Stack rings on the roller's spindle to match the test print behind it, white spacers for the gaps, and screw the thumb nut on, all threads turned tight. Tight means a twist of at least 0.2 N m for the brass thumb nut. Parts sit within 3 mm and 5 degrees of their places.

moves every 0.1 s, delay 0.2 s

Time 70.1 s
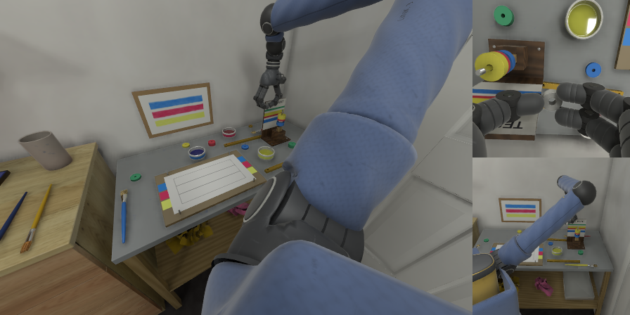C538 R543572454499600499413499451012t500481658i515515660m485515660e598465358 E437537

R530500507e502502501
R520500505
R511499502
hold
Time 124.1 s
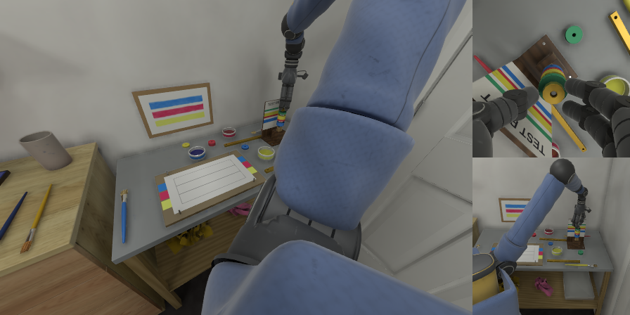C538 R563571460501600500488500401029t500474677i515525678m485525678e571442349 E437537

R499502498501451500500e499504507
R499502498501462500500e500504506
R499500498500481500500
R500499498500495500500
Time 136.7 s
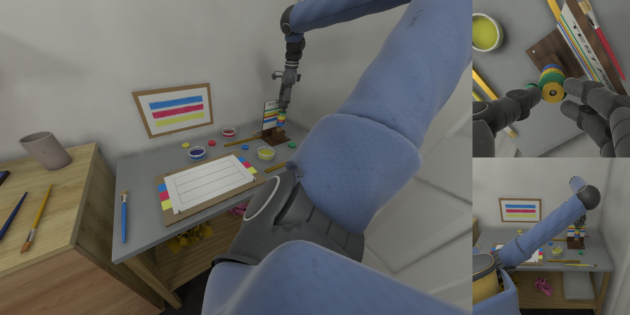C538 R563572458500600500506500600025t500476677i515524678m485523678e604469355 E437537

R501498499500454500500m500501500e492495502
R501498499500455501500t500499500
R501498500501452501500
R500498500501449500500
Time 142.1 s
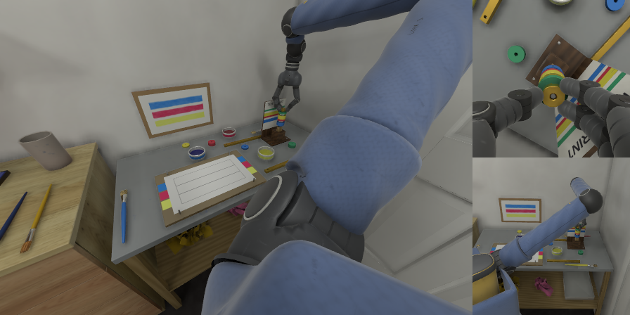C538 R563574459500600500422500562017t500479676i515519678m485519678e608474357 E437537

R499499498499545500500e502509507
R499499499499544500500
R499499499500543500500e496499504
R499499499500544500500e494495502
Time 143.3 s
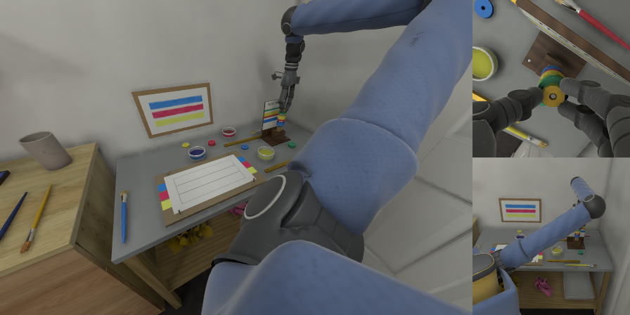C538 R562574458500600500552500586017t500479676i515519678m485519678e611480359 E437537

R500498499t500505499i500497499m500497499e495496502
R500497499500498500500t500499500i500501500m500501500e491488499
R500495498500487500500t500498500i500502500m500502500e486480496
R500493498501473500500t500497500i500503500m500503500e486481496
R501492498501465500500t500497500i500504500m500504500e488485497
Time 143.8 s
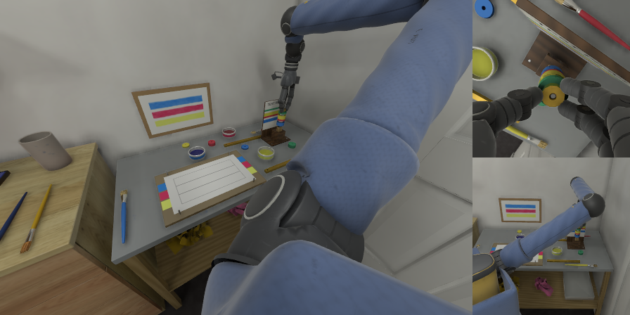C538 R562574458500600500551500586019t500478677i515520678m485520678e609477358 E437537

R501493499501460500500e489487498
R501494499501455500500e487486498
R501495499500452500500t500499500e486485498
R501496499500454500500m500501500e486486499
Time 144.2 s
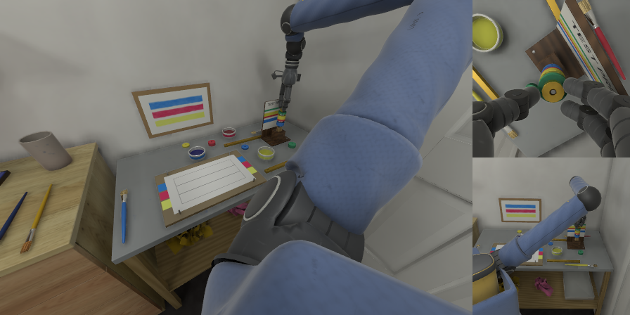C538 R562572458500600500507500600027t500475677i515524678m485524678e604469355 E437537

R500498499501456500500e492494501
R501499499501455500500
R501501499501452500500
R500502500500449500500
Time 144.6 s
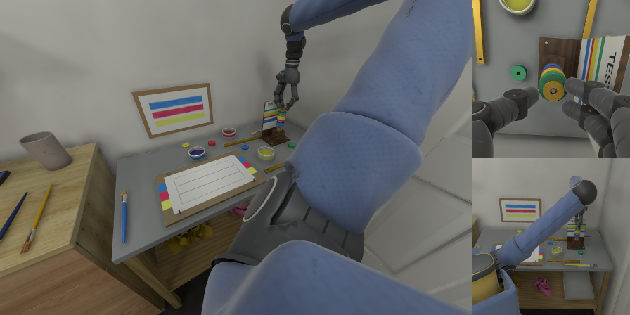C538 R563571458500600500436500577029t500474677i515525678m485525678e599462353 E437537

R500502500500447500500
R501502501501447500500
R500502500501446501500
R500503499501446501500e478486501
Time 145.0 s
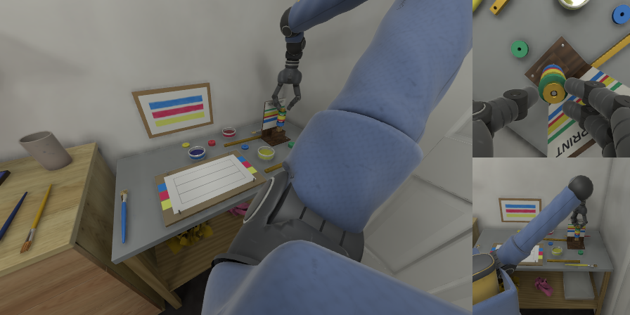C538 R563572459501600499401501513029t500474677i515525678m485525678e591455351 E437537

R499501499501461500500
R500500499501483500500
R500498499
R501499499500500500500
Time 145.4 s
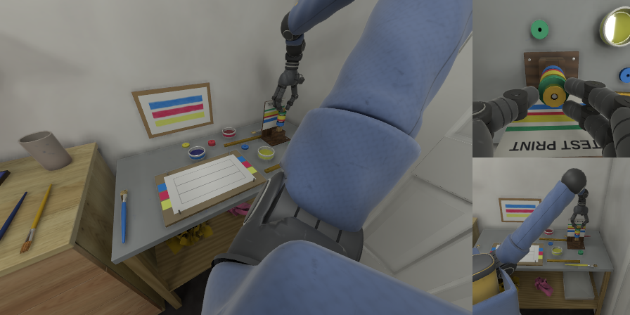C538 R563573459500600499411500454029t500474677i515525678m485525678e585450351 E437537

hold
hold
Rt500494502i500505502m500505502
Rt500478505i500523505m500523505
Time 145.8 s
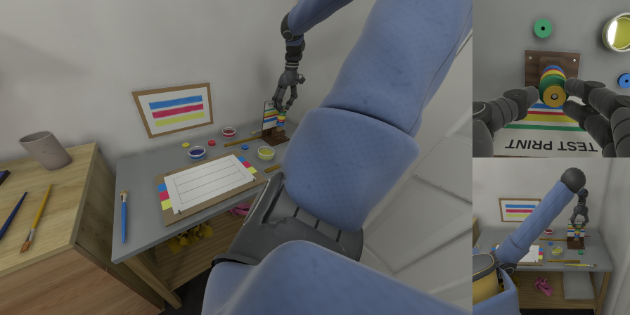C538 R563574459500600500413500451029t500474677i515525678m485525678e584450350 E437537

Rt500455505i500546504m500546504
Rt500448499i500551499m500551499
Rt500457495i500545494m500544494
hold
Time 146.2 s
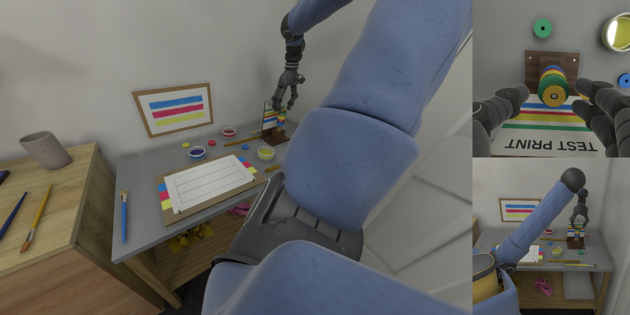C538 R563574459500600500413500451090t500443683i515556684m485556684e584450350 E437537

Rt500487497m500513497
Rt500493498i500504499
Rt500500499i500498500m500498500
Rt500510499i500489500m500488500e504506506
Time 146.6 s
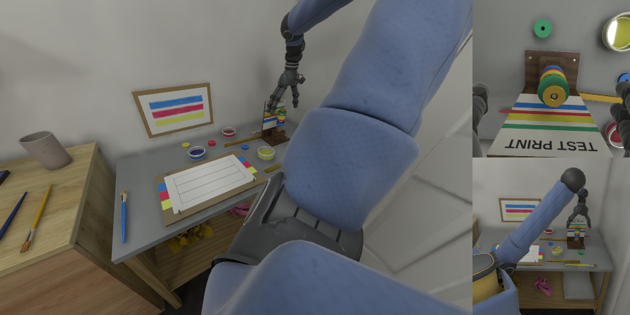C538 R563574459500600500413500451152t500410678i515589678m485589678e584450350 E437537

R499499499t500512500i500488500m500488500e508509507
R499500499t500511500i500489500m500489500e510511508
R499501499t500509500i500489500m500489500e509512508
Rt500507500i500489500m500489500e509512508
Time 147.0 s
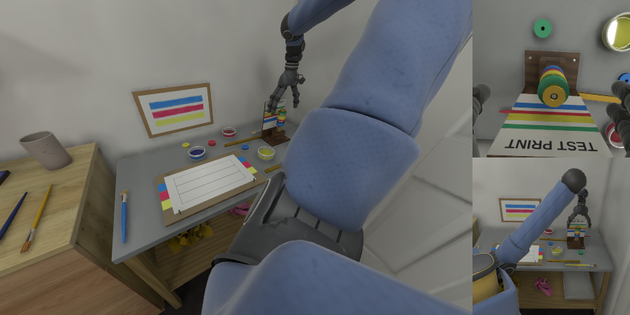C538 R563574459500600500413500451141t500416677i515581678m485580679e586451351 E437537

R500501499500499500500t500506500i500489500m500489500
R500500499t500506500i500489500m500489500e508511508
R500500498500499500500t500507500i500489500m500489500e510513508
R500500499t500508500i500489500m500489500e510513508
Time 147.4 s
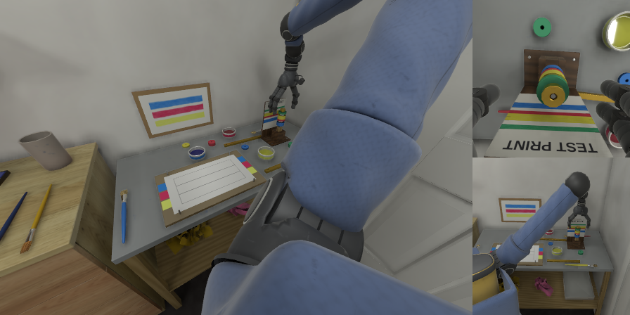C538 R563575459500600500413500450117t500427677i515567678m485566678e591455352 E437537

R500501499500498500500t500508500i500489500m500489500e508512508
R500501499t500509500i500489500m500489500e507512508
R500500499500498500500t500509499i500488495m500488495e506511508
R500500499500497500500t500509499i500488490m500488489e504509507
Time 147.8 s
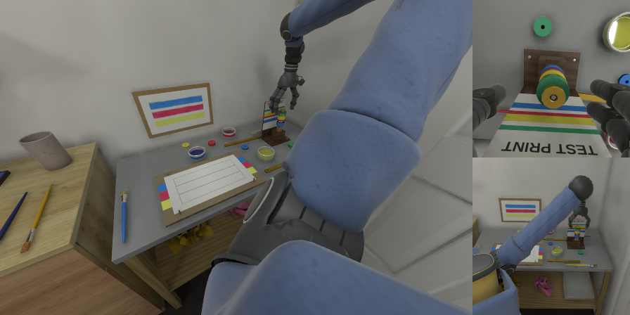C538 R563576459500600500414500448095t500436677i515553678m485553678e595460353 E437537

R500500499500496500500t500509500i500488485m500488484
R499501499500496500500t500509499i500489486m500489486
R499500499500495500500t500512492i500489491m500489492
R500500499500494500500t500512488i500490496m500490497
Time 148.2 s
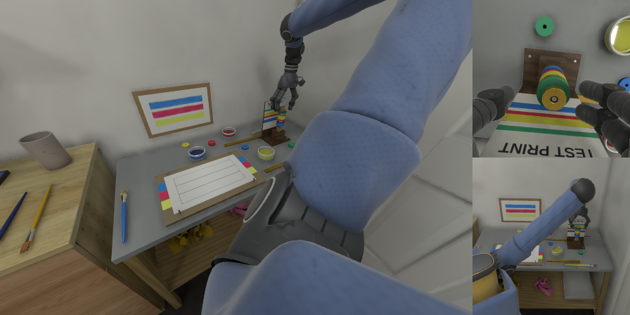C538 R563576459500600500417500445067t500447677i515537666m485537665e596461354 E437537

R500500499500494500500t500513484i500494499m500494499
R500501499500493500500t500511489i500495500m500495500
R500501498501492500500t500509494i500496500m500497500
R500500498501491500500t500507498i500497500
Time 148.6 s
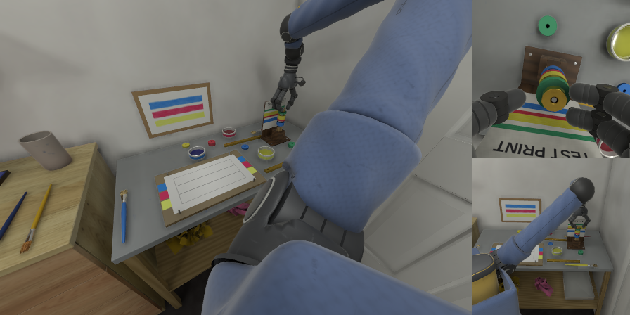C538 R563577460500600499422500438041t500463663i515527660m485527660e595460354 E437537

R500500499500491500500t500505500
R500500499500490500500t500505500
R500501499500488500500
R500500499500487500500
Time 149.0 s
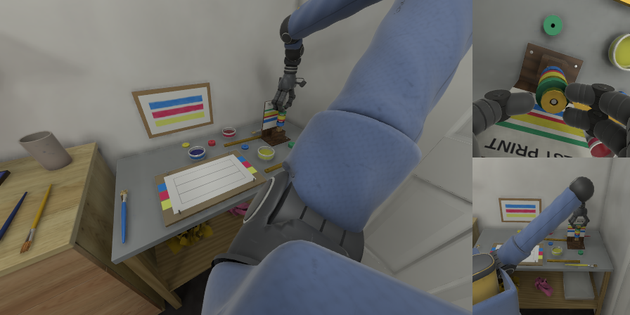C538 R563578460500600500429500429030t500471659i515524660m485524660e594459354 E437537

R499500499501486500500
R499500499501485500500
R500500499500484500500
R500499499500489500500
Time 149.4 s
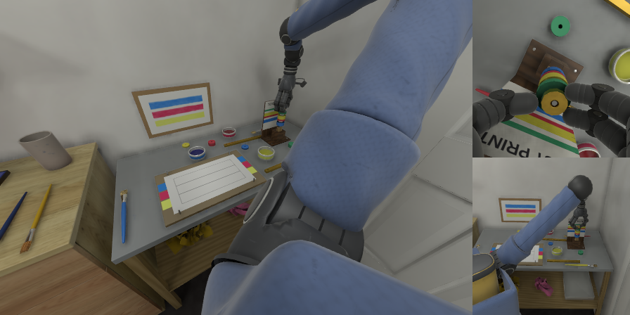C538 R562579460500600500444500417027t500474659i515524660m485524660e593458354 E437537

R500499499
R500499499501499500500
hold
R500499499500500500500
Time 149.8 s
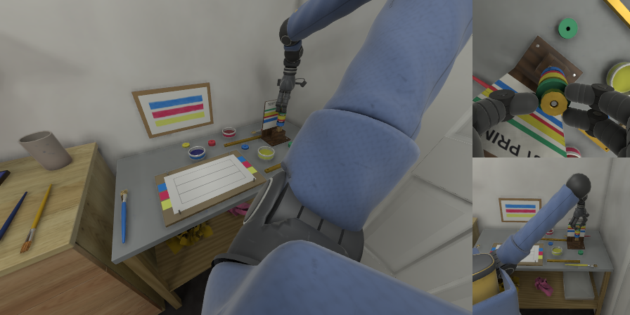C538 R562579460500600500457500410027t500474659i515524660m485524660e591456354 E437537

hold
R500499499i500499500m500498500
R500498498500501500500t500504500i500495500m500495500
R501497498500503500500
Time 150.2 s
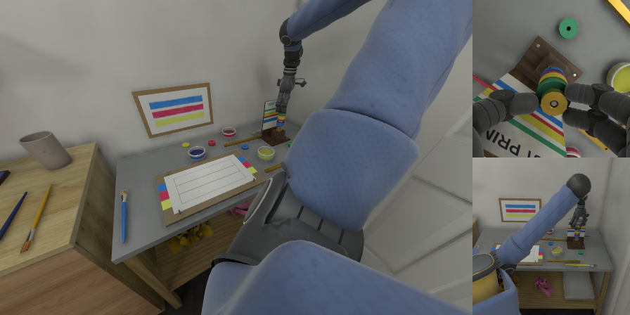C538 R562579460500600500458500409027t500474659i515523660m485524660e591456354 E437537

R501497499500508500500t500504500i500495500m500495500
R500498499500513500500t500499500i500501500m500495500
R500498499500517500500t500504497i500496498m500496498
R500498499500520500500t500512493i500490495m500491495
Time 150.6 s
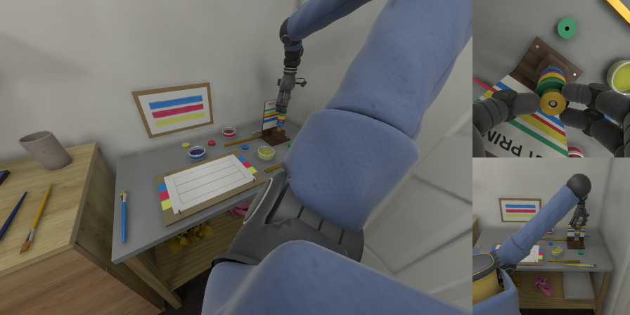C538 R563579460500600500453500412021t500477659i515520661m485520660e591457354 E437537

R501498498500521500500t500516490i500486493m500489493
R500498498500521500500t500513493i500489494m500491495
R500497498500521500500t500511494i500489495m500492496
R500497499500521500500
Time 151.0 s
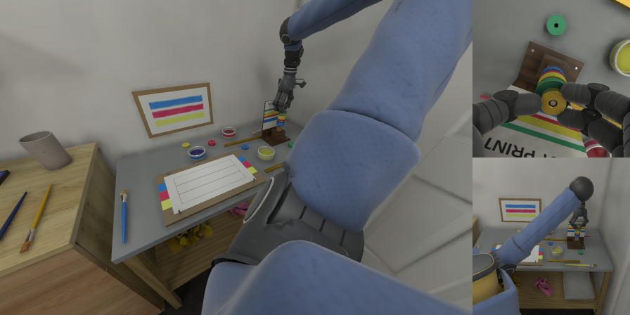C538 R563579460500600500431500428017t500479658i515519660m485517659e595460354 E437537

R501498498500521500500
R500498498500521500500
R500498498500521500500
R500498499500521500500
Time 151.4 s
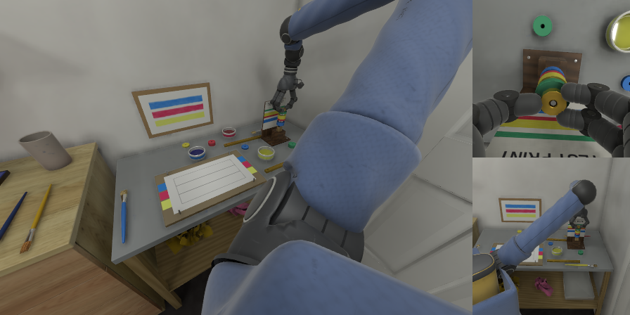C538 R563579459500600500410500456016t500479658i515519659m485517659e599464355 E437537

R500498499500521500500
R500498498500521500500
R501498498499521500500
R500498498499521500500
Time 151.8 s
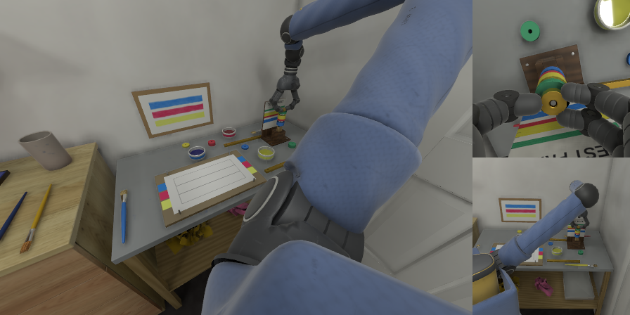C538 R563579459500600500401500486016t500479657i515519660m485517659e602468356 E437537

R500498499500515500500
hold
hold
R500497498500499500500t500510495
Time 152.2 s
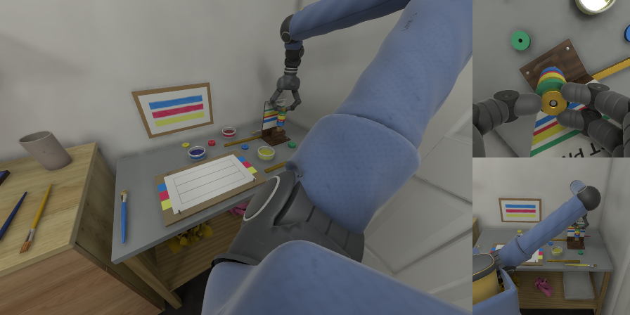C538 R563579459500600500401500510016t500479657i515519660m485517659e604470356 E437537

R500497498500497500500t500505498i500495498m500497499
R500497499500495500500t500499500i500500501m500501500
R500497499500491500500t500498500i500502500m500502500
R500498499501477500500t500497499i500503499m500503499
